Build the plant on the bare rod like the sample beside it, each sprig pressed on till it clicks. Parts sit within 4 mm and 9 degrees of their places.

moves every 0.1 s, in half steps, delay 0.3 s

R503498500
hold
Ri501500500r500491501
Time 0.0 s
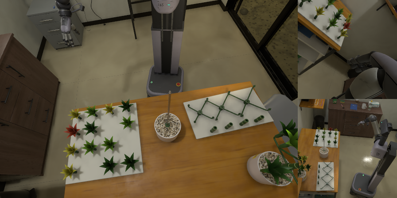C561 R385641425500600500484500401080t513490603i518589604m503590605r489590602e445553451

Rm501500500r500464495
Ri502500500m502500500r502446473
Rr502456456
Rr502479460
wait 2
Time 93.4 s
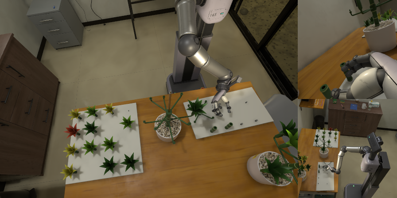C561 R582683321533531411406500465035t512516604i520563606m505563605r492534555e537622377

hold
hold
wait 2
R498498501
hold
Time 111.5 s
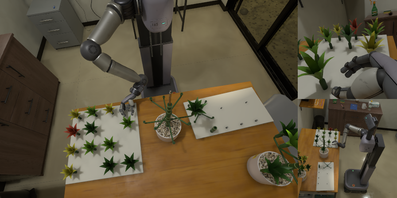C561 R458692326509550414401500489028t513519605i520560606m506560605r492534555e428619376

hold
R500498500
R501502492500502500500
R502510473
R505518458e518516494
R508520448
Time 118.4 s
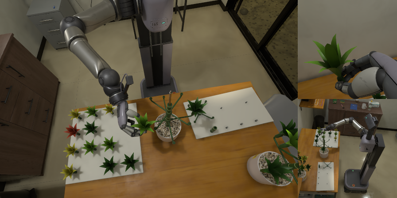C561 R491620286582551474467505406006t513530604i519548606m505549605r492536547e420593381

R603514521501464502500
R583516519500474500500
R561512513500482500500
R535508508
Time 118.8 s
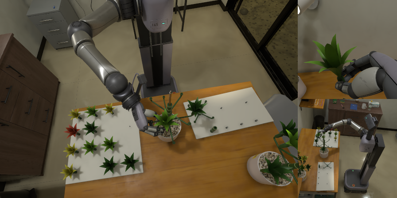C561 R509620288586551496492506401006t513530604i519548606m505549605r492536547e429597374

hold
hold
hold
R521502507500498500500
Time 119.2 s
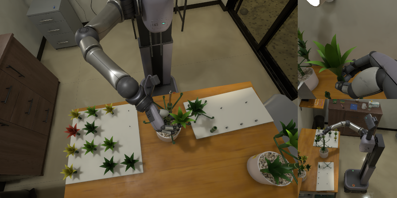C561 R517622290586551503500506400006t513530604i519548606m505549605r492536547e433599372

R540506512499494498500
R551508513499492498500
R547508514502492499500
R536508510
R525508509
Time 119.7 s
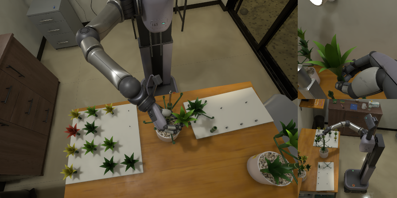C561 R521623291586551504502506400006t513530604i519548606m505549605r492536547e436600370

R515506506
hold
hold
hold
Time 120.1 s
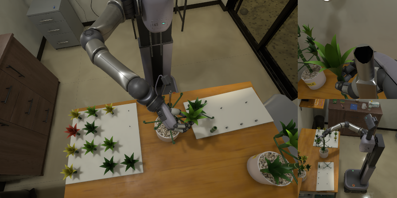C561 R527625292586550507505507400006t513530604i519548606m505549605r492536547e439601369

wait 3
R500496503
hold
hold
R502498503
hold
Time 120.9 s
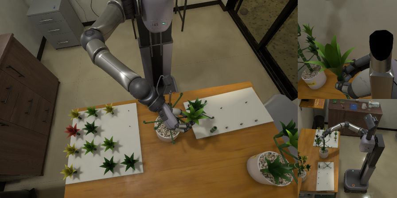C561 R527625293586550507504507400006t513530604i519548606m505549605r492536547e438601369

Ri499493497m500498499
R502500503
R502504503497498500500
R504506502
R504508502
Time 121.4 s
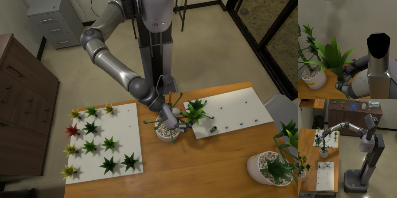C561 R527625293586550507504507400006t513530604i519547605m505549605r492536547e438601369

R504508502
R502512503
R502512503
R502512503
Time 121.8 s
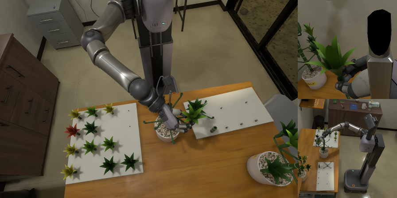C561 R527626292586550507505506400006t513530604i520547605m506549605r492536547e439602369

R501508502
hold
hold
hold
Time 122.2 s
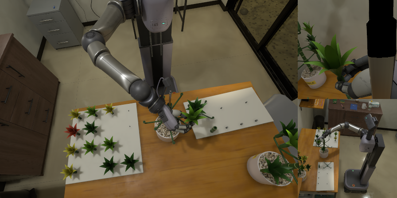C561 R527628293586550507505505400006t513530604i520547605m506549605r492536547e439603369

R504488502
R501474502501500502500
R496466501
R484468500500502500500
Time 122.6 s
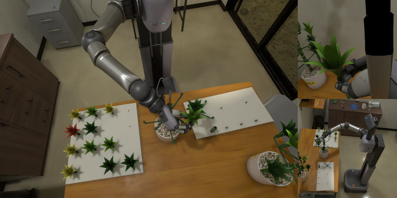C561 R527628293586550507505505400006t513530604i520547605m506549605r492536547e439603369

R471480495500506500500
R459488494498506501500
R458492492500506503500
R461494492500506503500
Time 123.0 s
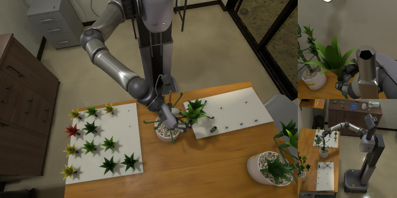C561 R525623292586550506504506400006t513530604i520547605m506549605r492536547e437601370

R476494496
hold
R500498503
hold
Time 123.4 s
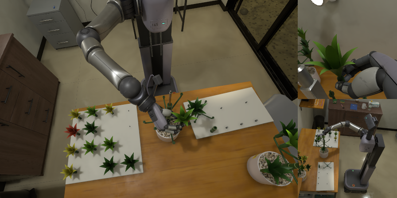C561 R517622290586551503500506400006t513530604i520547605m506549605r492536547e434600371

hold
R521502507501500502500
R537506512504500502500
R550508514505500503500
R547508514
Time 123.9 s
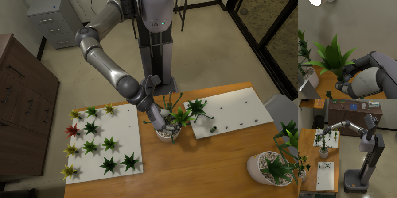C561 R518623290586552503500506400006t513530604i520547605m506549605r492536547e434600371

R537510512502500503500
R525510509
R514506504
hold
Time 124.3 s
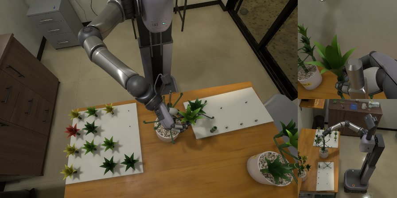C561 R525624292585553505500509400006t513530604i520547605m506549605r492536547e438598370

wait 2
R502502503501500502500
R502504503
R502508503
R502508503
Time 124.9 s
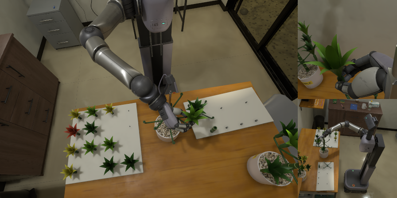C561 R527625292584553505500509400006t513530604i520547605m506549605r492536547e439598369

R502510503
R502508503
R502510503
R502510503
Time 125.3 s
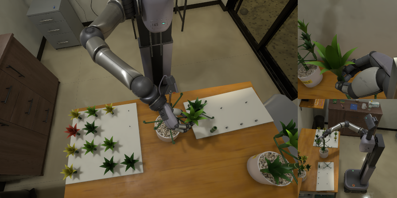C561 R527627293584554505500510400006t513530604i520547605m506549605r492536547e439598369

hold
hold
hold
R503488500
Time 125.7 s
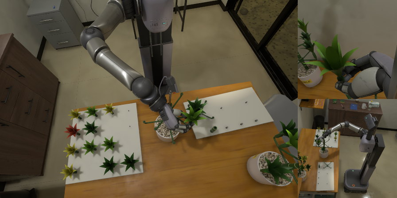C561 R527628293584553505500509400006t513530604i520547605m506549605r492536547e439599369

R501474502
R494462499
R484468500499500498500
R471480495498500497500
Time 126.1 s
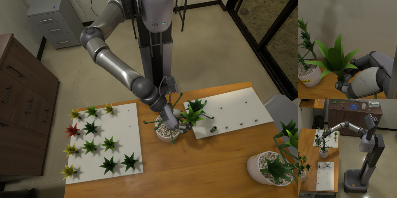C561 R527627292584554505500510400007t513529604i520548605m506549605r492536547e439598369

R461488492495500497500
R455494492495500497500
R459494494
R475494497
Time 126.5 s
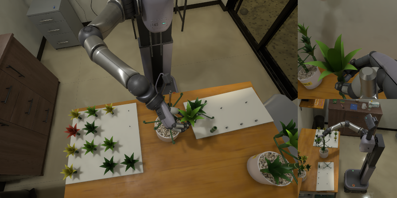C561 R523623291585553504500508400007t513529604i520548605m506549605r492536547e437598370

R490496500499502498500
hold
hold
hold
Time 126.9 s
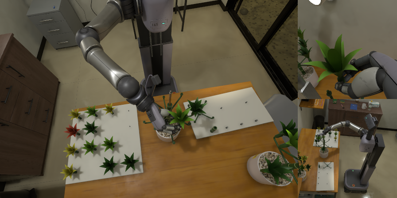C561 R517622290585552504500507400007t513529605i520548605m506549605r492536547e434600371

R521502507501500504500
R540506509502500509500
R553508512504498512500
R550508512504500512500e536476487
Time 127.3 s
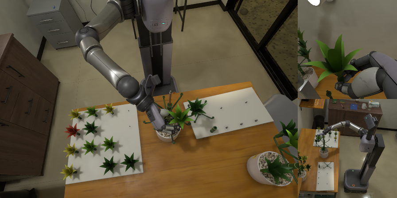C561 R517623290586552503499507400007t513529605i520548605m506549605r492536547e433600372

R537510512e527478492
R525508509502500506500
R513506507
hold
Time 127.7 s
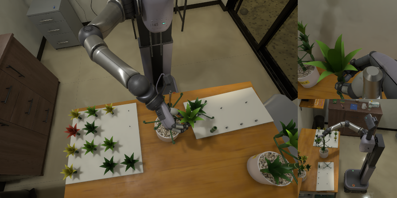C561 R525624292582557505499509400007t513529605i520548605m506549605r492536547e438597370

hold
hold
R502502503
R504504502499500498500
R504508502
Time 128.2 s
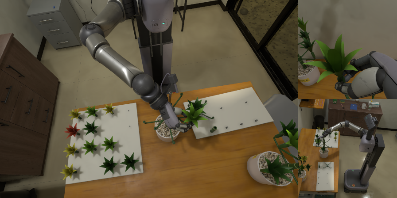C561 R527626292581558505499510400007t513529605i520548605m506549605r492536547e441595369

R504508502
R502508503
R502508503
R501510502
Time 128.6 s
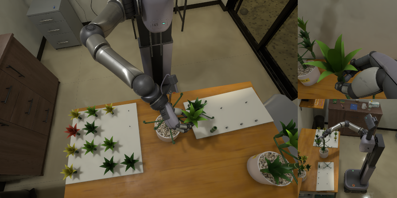C561 R527627292582557505499509400007t513529605i520548605m506549605r492536547e441596369

R501510502
hold
hold
hold
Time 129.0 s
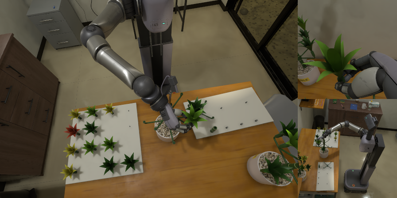C561 R527629292582557505499509400007t513529605i520548605m506549605r492536547e441596369

R503510500t502512496i499492497m500497499
R504520499t503519493i498489495m499494498
R508524497t503520492i498488495m499493498
R509524498
R509526498
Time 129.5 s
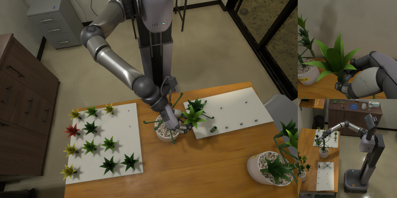C561 R527630292582557505499509400007t513529604i520548605m506549605r492536547e441598369

R510526497
hold
Rt499519493
hold
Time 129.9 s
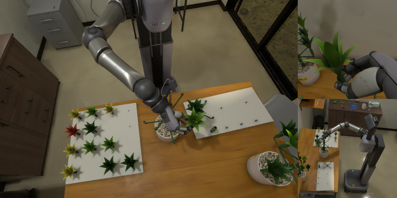C561 R528632292582557504499509400006t515529604i521548605m505548605r492536547e442599368

hold
R495496504
R491480507t498515495i497490496m500496498
R491478507t500505499i499497499m500498500
Rt501499500i500501500m500501500
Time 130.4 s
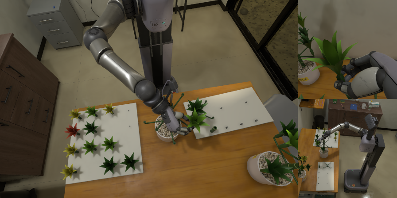C561 R528633292582557504499509400006t515529604i521548605m505548605r492536547e442599368

R498492504t502498500i500502500m500502500
Rt501497500i500503500m500503500
Rt501496500i500504500m500504500
Rt499496500i500506500m500504500r500499504
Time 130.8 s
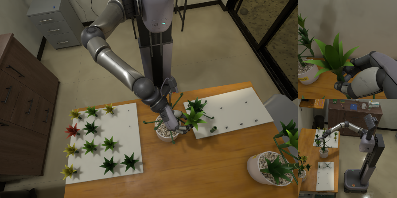C561 R527630292582557505499510400008t514528605i521549606m505549605r492536547e440597369

Ri499504500r500498505
Rt498499500m500502500r500498507
hold
R500498503t499497500i499503500m500504500r500500504
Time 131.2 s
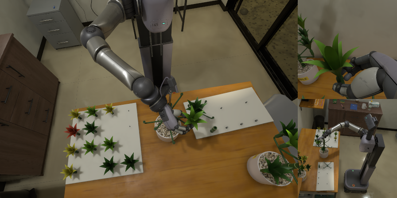C561 R527630292582557505499509400018t515523605i521554606m505554605r492535548e440597369

R487492503t499489500i500511500m500511500
R471486502
R458480502
R451478503
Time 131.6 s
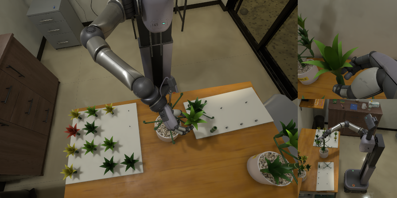C561 R526630292582557505499509400021t513523605i520556605m505556605r492534554e440597369

R443478499498498501500
R432474498498496501500
R416472497500492503500
R406466500498490504500
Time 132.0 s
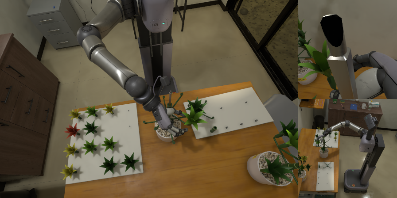C561 R520627292582557505499509400041t512512605i520566606m505566605r492534555e435597371

R409466513499486506500
R421466532498484507500
R447466562498486507500
R476468590495488507500
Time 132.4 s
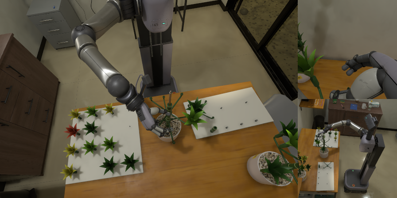C561 R504622292580559508504509400041t512512605i520566606m505566605r492534555e426599376

R505474613495490507500
R526482624498492507500
R543494626498494507500
R555504622498496507500
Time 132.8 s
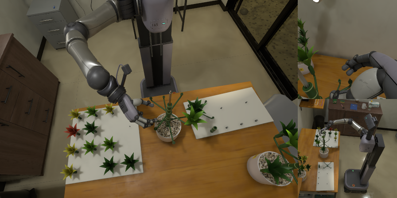C561 R495617303577562513511507401041t512512605i520566606m505566605r492534555e416598384

R566524613498498507500
R572542601498498507500
R577564585497498505500
R580578569497500505500
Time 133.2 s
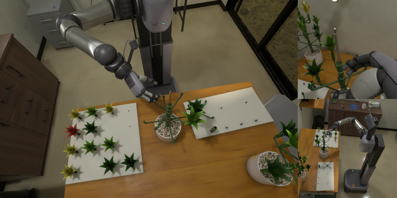C561 R502616324574566514514505401042t512512605i520566606m505566605r492534555e410595391

R580592557497502505500
R578598548498502507500
R574604539498504507500e551548445
R572606530497504505500e558562444
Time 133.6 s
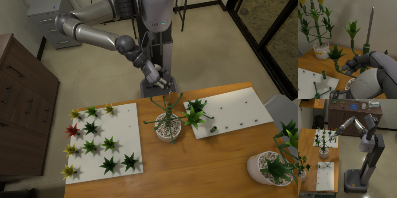C561 R515628339572569512514504401042t512512605i520566606m505566605r492534555e413596387

R569610520497504505500
R567612508497502505500
R564612491497500505500e572572462
R562610472497496505500e574568468
